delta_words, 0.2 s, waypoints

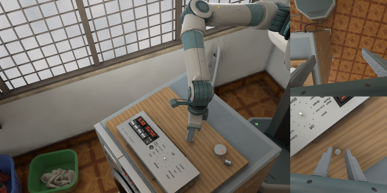R 104 966 615, -10 99 1, 17 0 99, 35. L 524 781 418, 0 100 0, 65 0 -76, 128. Camera 1049, -6 76 65, 100 8 0

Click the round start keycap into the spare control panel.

R right 6 down 8 near 2 ccw 1 tipright 1 L left 1 tipaway 0
